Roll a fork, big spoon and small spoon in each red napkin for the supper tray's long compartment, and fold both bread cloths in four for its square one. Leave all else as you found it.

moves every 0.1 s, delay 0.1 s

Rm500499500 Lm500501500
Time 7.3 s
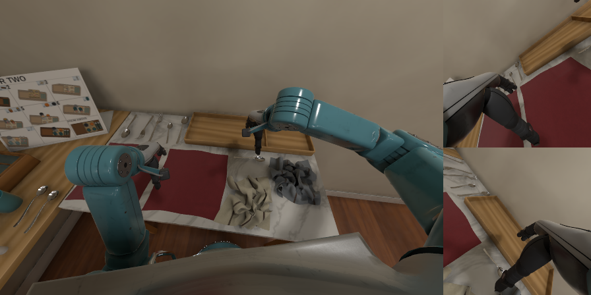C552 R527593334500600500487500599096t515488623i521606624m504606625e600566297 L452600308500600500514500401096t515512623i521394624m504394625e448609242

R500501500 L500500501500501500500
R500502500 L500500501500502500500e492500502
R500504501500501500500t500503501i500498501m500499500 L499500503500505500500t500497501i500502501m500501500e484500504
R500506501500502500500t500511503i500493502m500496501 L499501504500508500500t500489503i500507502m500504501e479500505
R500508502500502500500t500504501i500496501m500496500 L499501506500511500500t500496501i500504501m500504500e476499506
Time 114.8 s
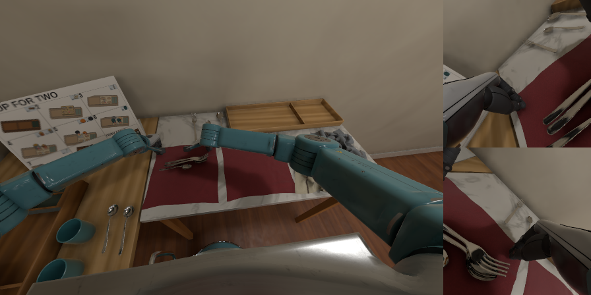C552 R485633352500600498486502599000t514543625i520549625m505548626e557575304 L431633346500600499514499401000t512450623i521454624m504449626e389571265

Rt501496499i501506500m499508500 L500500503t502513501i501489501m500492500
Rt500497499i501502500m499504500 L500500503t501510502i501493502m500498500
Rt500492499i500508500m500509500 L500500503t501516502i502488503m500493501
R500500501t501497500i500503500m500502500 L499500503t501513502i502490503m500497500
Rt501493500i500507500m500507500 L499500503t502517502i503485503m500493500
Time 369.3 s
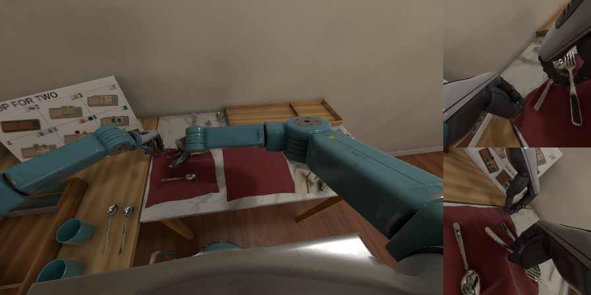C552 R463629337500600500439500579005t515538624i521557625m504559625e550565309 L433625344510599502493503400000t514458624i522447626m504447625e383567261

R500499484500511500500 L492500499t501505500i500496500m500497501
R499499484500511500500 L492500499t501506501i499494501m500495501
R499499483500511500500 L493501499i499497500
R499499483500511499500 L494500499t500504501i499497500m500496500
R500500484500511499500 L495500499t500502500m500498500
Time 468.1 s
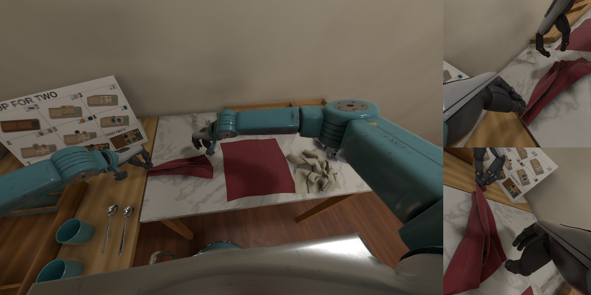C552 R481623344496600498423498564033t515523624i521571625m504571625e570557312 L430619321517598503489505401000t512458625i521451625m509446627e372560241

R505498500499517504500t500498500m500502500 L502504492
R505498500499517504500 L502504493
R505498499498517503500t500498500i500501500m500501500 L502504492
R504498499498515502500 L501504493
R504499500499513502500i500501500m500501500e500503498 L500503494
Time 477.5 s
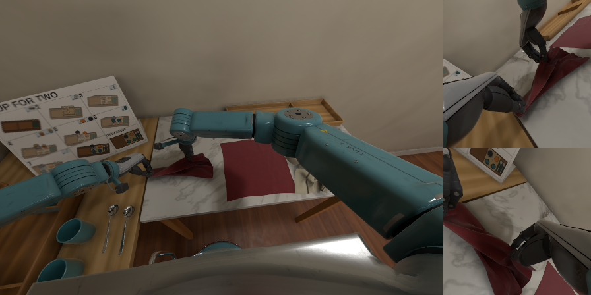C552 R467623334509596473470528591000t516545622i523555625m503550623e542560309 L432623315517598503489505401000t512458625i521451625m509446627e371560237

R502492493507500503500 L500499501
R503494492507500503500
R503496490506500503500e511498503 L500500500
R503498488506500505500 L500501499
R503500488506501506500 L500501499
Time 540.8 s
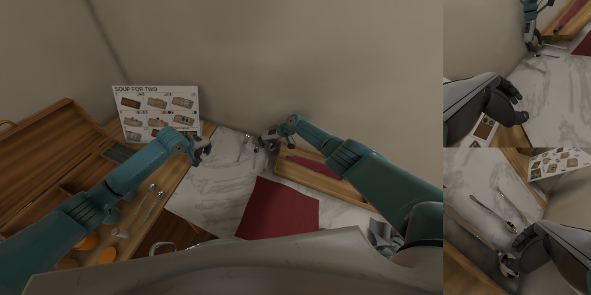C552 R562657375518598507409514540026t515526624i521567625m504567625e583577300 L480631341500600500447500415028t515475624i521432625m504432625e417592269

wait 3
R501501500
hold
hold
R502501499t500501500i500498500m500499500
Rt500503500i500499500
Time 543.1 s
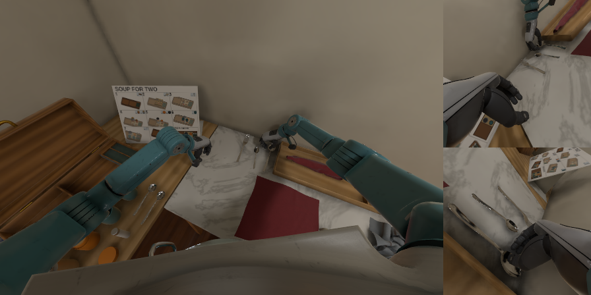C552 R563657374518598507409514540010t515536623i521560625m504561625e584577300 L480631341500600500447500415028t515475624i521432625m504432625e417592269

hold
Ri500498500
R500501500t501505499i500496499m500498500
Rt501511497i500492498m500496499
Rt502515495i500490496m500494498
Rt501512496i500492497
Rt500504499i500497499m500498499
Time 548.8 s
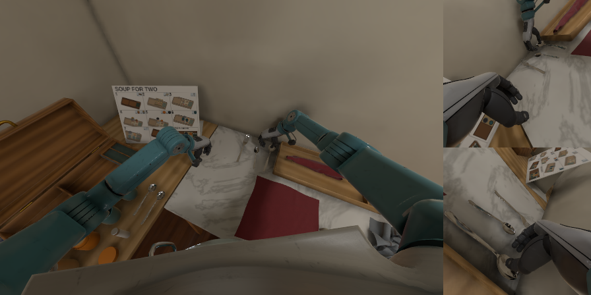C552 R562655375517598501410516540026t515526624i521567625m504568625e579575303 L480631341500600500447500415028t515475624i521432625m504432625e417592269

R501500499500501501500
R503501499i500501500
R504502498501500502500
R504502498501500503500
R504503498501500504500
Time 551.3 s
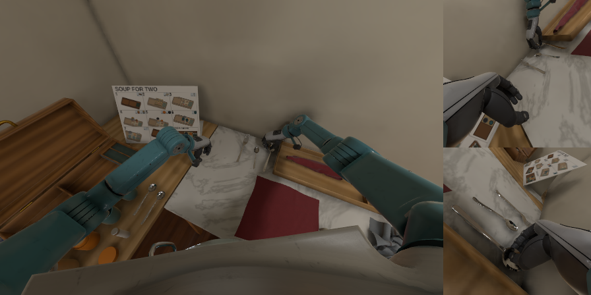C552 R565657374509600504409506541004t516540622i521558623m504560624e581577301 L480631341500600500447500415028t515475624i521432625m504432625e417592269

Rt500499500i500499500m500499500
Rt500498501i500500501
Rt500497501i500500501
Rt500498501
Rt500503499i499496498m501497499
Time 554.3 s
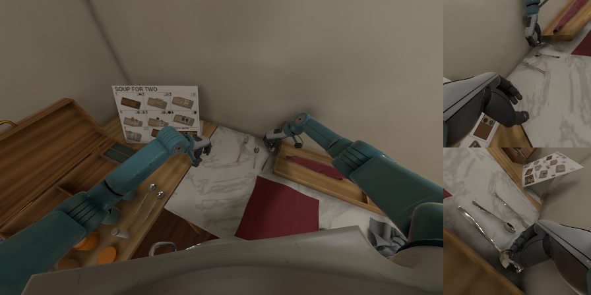C552 R565654373509600504409507541000t515542623i521555624m504555625e587577299 L480631341500600500447500415028t515475624i521432625m504432625e417592269

R500497499
R500498500t500506498
Ri499496499
hold
hold
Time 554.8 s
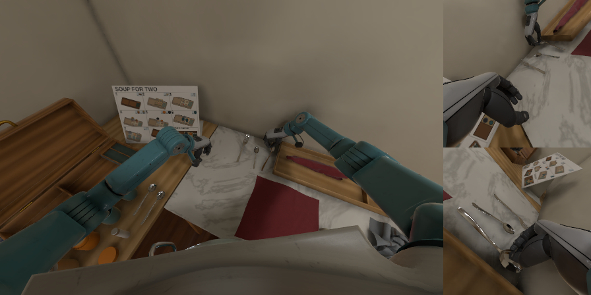C552 R565652373509600504409507541000t515542623i521555624m504555625e588577298 L480631341500600500447500415028t515475624i521432625m504432625e417592269

R500499500499500500500t501509497i500494498m500497499
R499498499
R499496499498500499500t501510496i500493497
R499495499497500498500
R498494499497500498500
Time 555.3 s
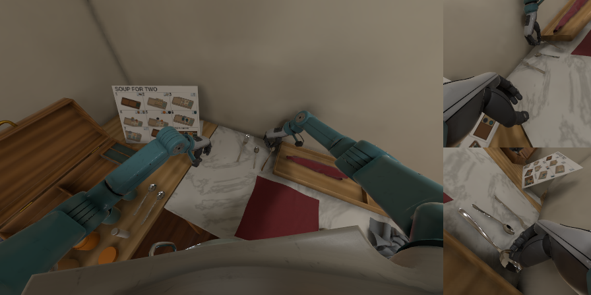C552 R565651372510599502409508541000t515542623i521554624m504554625e588577299 L480631341500600500447500415028t515475624i521432625m504432625e417592269

R498494499497500499500
R499493499497500499500
R498493499497500498500
R498494499497500498500
R499494499497501499500
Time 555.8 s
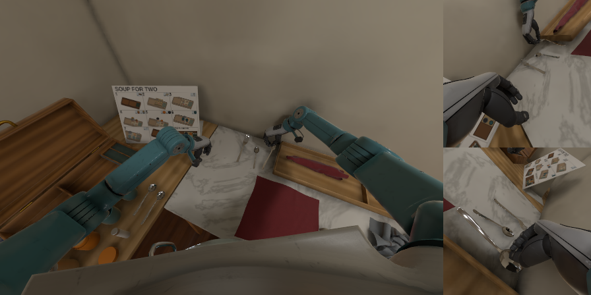C552 R564648371513599496409514540000t515542623i521554624m504554625e588575300 L480631341500600500447500415028t515475624i521432625m504432625e417592269

R499496499
R499497499499500499500
hold
hold
hold
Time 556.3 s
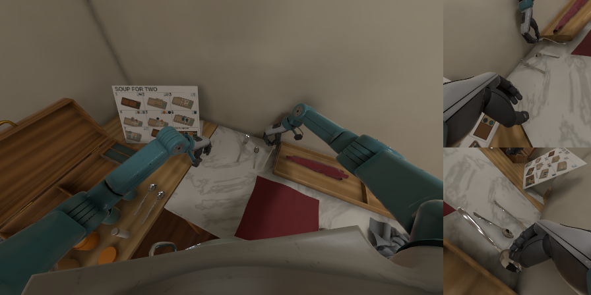C552 R564646371514599494410516540000t515542623i521554624m504554625e589574300 L480631341500600500447500415028t515475624i521432625m504432625e417592269

R500500499
R499500497500502500500
R498499494500503500500
R497499491500505500500
R495499488500506500500
R494499485500507501500
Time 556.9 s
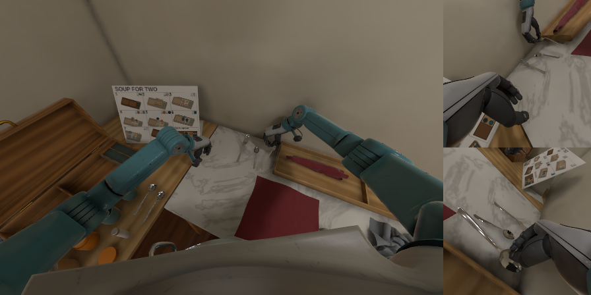C552 R563646369514599493412516544000t515542623i521554624m504554625e592575298 L480631341500600500447500415028t515475624i521432625m504432625e417592269

R494498484500508501500t501512496i499492497
R494498484500509500500t501513495i499490496m501496499e519498487
R493498483499508500500t501515494i499489496
R493498483499508501500i499489495m500495498
R494498483500509501500
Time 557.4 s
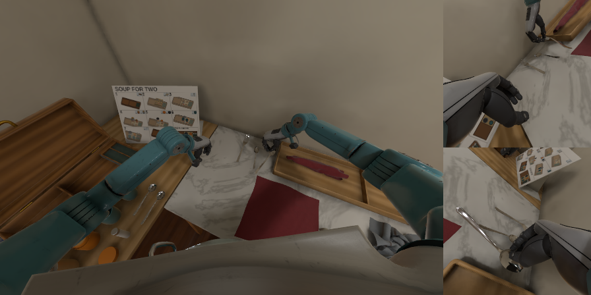C552 R559645360513599491419516557000t515542623i521554624m505554625e602575291 L480631341500600500447500415028t515475624i521432625m504432625e417592269

R495499483500509500500t501516494
R497499482499509500500
R499500481499510500500
R500500480500510500500
R502500480500511500500
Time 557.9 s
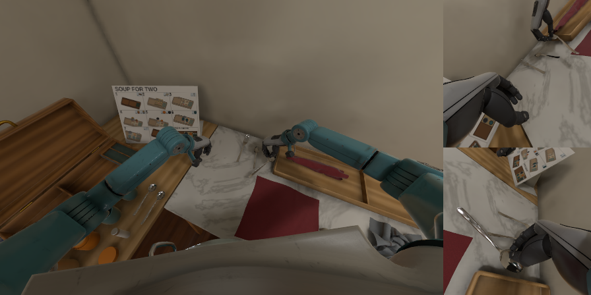C552 R557645351511599489430516569000t515543623i521554624m504554625e609575284 L480631341500600500447500415028t515475624i521432625m504432625e417592269

R503500480499511500500
R503501479499511500500
R503501479499511500500
R503501479499511499500
R503501479499512499500
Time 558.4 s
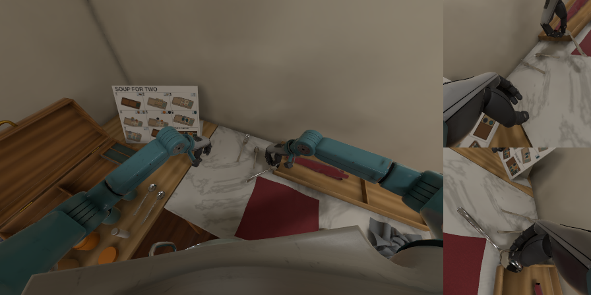C552 R559645340509599486445516582000t515543623i521554624m504554625e616574276 L480631341500600500447500415028t515475624i521432625m504432625e417592269

R503501479499512500500
R503501479499511500500
R503501479499511500500t501513494i499490496
R503501479499511500500t501511496i499491497m501497499
R503501479499511499500t501510496i499492497
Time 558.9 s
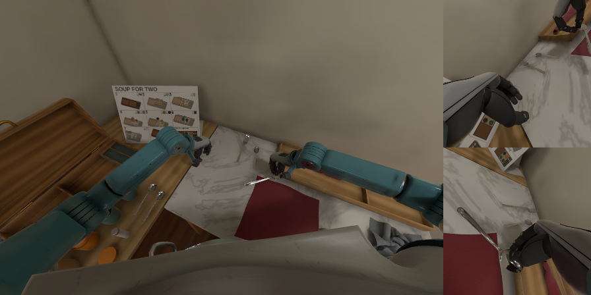C552 R560646327506598483466518592000t515543623i521554624m504554625e621573268 L480631341500600500447500415028t515475624i521432625m504432625e417592269

R504501479499511499500
R505501479499511500500
R507502480499510500500
R509503481499510500500
R510503481499510500500
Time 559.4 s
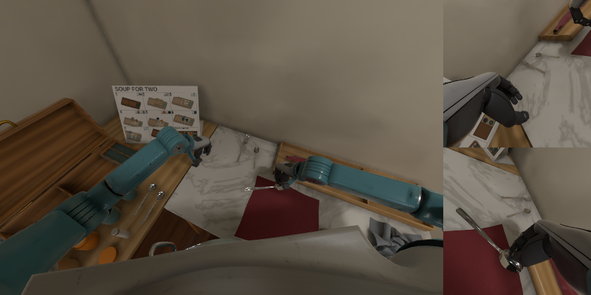C552 R563646316503598481485520597000t515542623i521554625m505554625e624572261 L480631341500600500447500415028t515475624i521432625m504432625e417592269

R511503481499510500500
R512504481498510500500
R512504481498510500500
R512504481499510500500e507489494
R512504481499510500500
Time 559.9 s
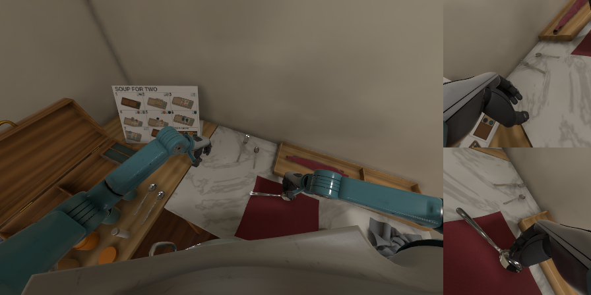C552 R569648307499598478501522598000t515542623i521554625m505555625e627568257 L480631341500600500447500415028t515475624i521432625m504432625e417592269

R512503482499510500500
R512503481498510499500
R511504482498509499500
R510504484499508500500
R508504487499506500500
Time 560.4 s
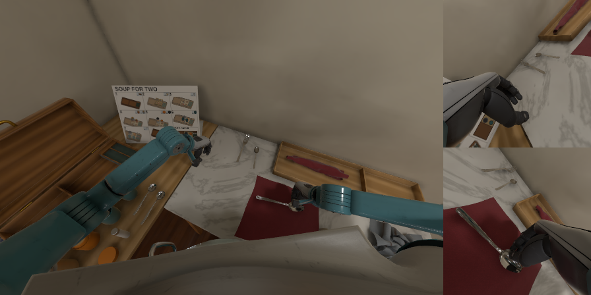C552 R575650297496597477519524595000t515542623i521554625m505554625e630563254 L480631341500600500447500415028t515475624i521432625m504432625e417592269

R506505490499505500500
R504505494
R502505496500501500500
R501505498
R501505499
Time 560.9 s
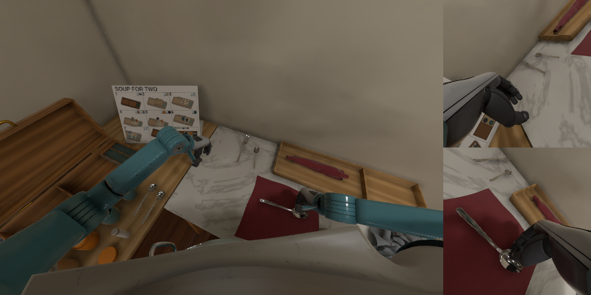C552 R578652292494597477526524593000t515542623i521554625m505554625e631562252 L480631341500600500447500415028t515475624i521432625m504432625e417592269

R501505499
R500504499
hold
R500501500
hold
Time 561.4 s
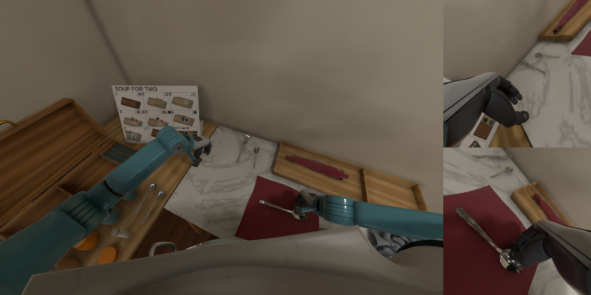C552 R578654292494597477526524593000t515542623i521554625m505554625e630563251 L480631341500600500447500415028t515475624i521432625m504432625e417592269

hold
hold
R500500500500501500500
R500500500500502500500
R500501500500503500500m500498500
R500501500500503500500
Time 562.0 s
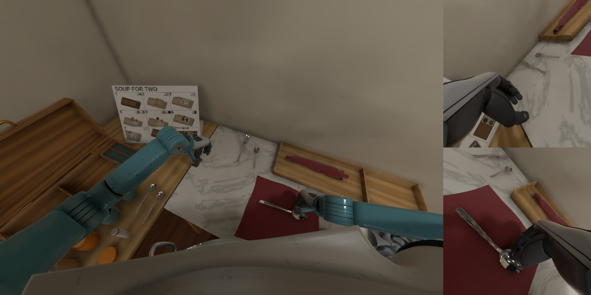C552 R578655292493597477527524593000t515542623i521554625m505554625e630563251 L480631341500600500447500415028t515475624i521432625m504432625e417592269

R500501499500502500500
R500501499500502500500
hold
Rm500497498
hold
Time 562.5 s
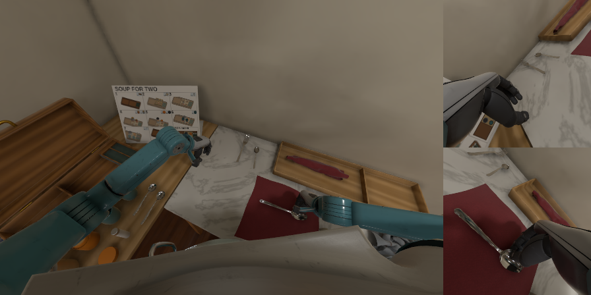C552 R578655292492597477531524592000t515542623i521554625m505555626e630564251 L480631341500600500447500415028t515475624i521432625m504432625e417592269

hold
R500500501t501505498i499496498m500498499
Rt500499500i500501500m500500501
R501500502t500499500m500501500
R501500502m500501500
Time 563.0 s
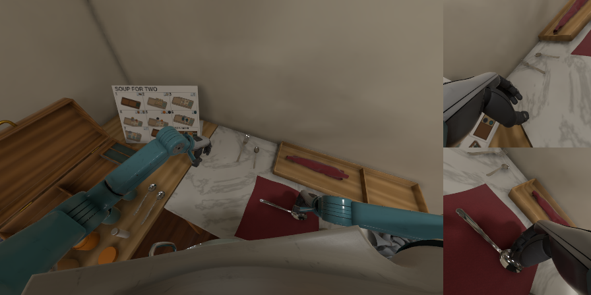C552 R578655292492597477531524592000t515541623i521555625m504555626e630564251 L480631341500600500447500415028t515475624i521432625m504432625e417592269

R501500502t500499500i500501500m500502500
R501500502t500501500i500500499m500501500
R501500503t500494500i500506500m500507500
Rt500497500i500503500m500503499
R501499502t500491500i500509501m500507499
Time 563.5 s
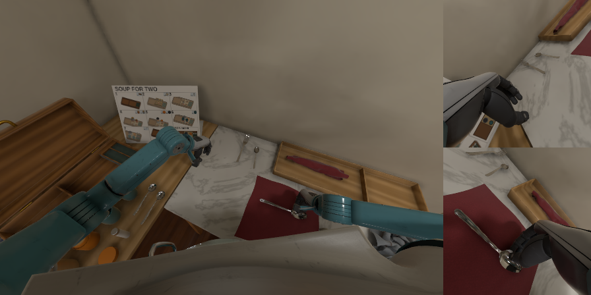C552 R579655293492597477531524592003t515539624i521557624m504558626e630564251 L480631341500600500447500415028t515475624i521432625m504432625e417592269

R501497502t500495501i500503501m500502500
R501493501t500493501i500505501m500505500
R500490500i500502500m500502500
R500488500t500496500i500502500m500503500
R500488500m500501500
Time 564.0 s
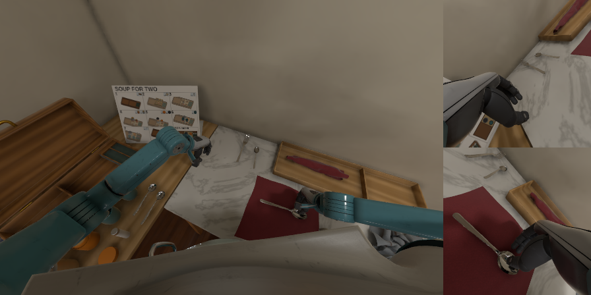C552 R579652294492597477531524592021t515530625i521565625m504565625e631561252 L480631341500600500447500415028t515475624i521432625m504432625e417592269

R500490500i500501500
R500493500
hold
R500499500
hold
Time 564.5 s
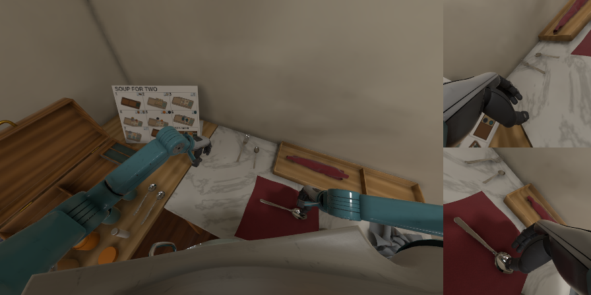C552 R579648294492597477531524592023t515528624i521566625m504566625e632559253 L480631341500600500447500415028t515475624i521432625m504432625e417592269

hold
R498499502501498500500
R496499506501496500500
R491498511502492500500
R487497515503489500500
R484495519503486500500
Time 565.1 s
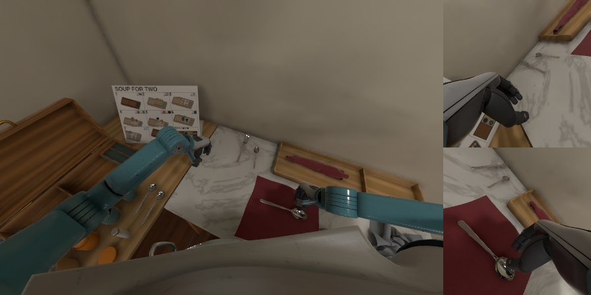C552 R576647297494598479523522595023t515528624i521566625m504566625e631560253 L480631341500600500447500415028t515475624i521432625m504432625e417592269

R483495522504484499500i500499500
R482495523504483500500
R481496523504484500500
R481496525504484500500
R480498527504483501500t500501500m500499500
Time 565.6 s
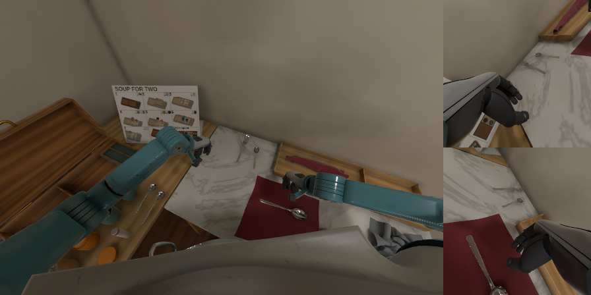C552 R567645309500599484495516599023t515528624i521565625m504566625e628567257 L480631341500600500447500415028t515475624i521432625m504432625e417592269

R481499529503483501500
R481500529503483501500
R480500530503483502500
R480500531502483502500
R481500531502483501500
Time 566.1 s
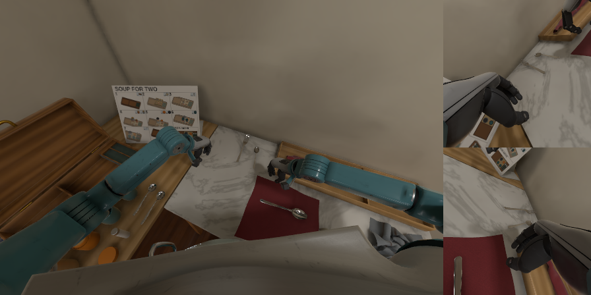C552 R556645325502599490464510593022t515529624i521565625m504565625e622574265 L480631341500600500447500415028t515475624i521432625m504432625e417592269

R481500531503483501500e485504524
R480500530503483502500
R480500530502483502500
R481501530502483502500
R481501531503483502500
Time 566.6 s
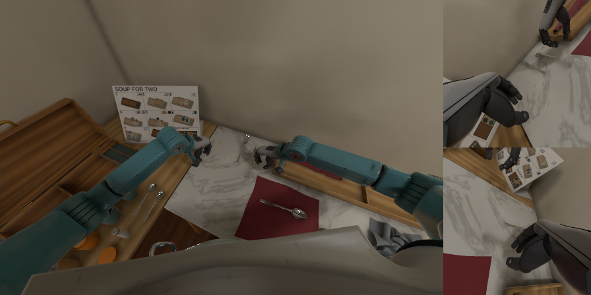C552 R546645341502600494437506577021t515529624i521565625m504565625e613577277 L480631341500600500447500415028t515475624i521432625m504432625e417592269

R481501530503483501500i500499500
R481501530502483501500
R481501529502484501500
R483501527502486501500
R486503523502489501500
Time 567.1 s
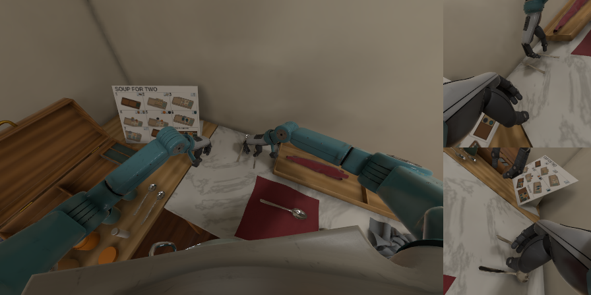C552 R535646357501600498417502555021t515529624i521564625m504565625e600577291 L480631341500600500447500415028t515475624i521432625m504432625e417592269

R488505519502491501500
R490507515501493500500
R492507512500495500500
R493507512500496500500
R494508512501496500500
